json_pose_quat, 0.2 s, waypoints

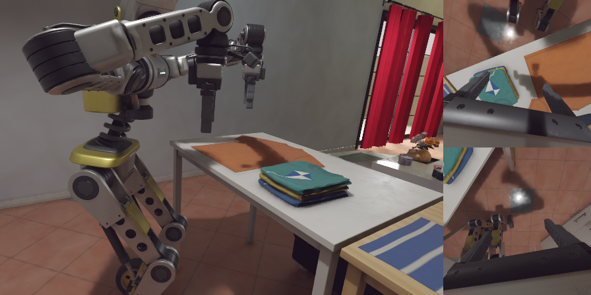R 292 -358 1014, 0 0 -100, 0 -100 0, 110. L 403 -31 1023, 0 0 -100, 0 100 0, 110. Base. Camera 325 -964 1130, 0 96 -28, 100 2 6
{"right": {"position": [0.292, -0.358, 1.014], "rotation": [0.000, 1.000, 0.000, -0.001], "gripper": 0.110}, "left": {"position": [0.403, -0.031, 1.023], "rotation": [0.000, 0.000, -1.000, 0.000], "gripper": 0.110}, "base": [0.000, 0.000, 0.000]}

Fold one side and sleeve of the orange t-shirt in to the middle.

{"right": {"position": [0.292, -0.358, 1.015], "rotation": [0.000, 1.000, 0.000, 0.000]}, "left": {"position": [0.402, -0.030, 1.023]}, "base": [0.018, 0.002, 0.125]}
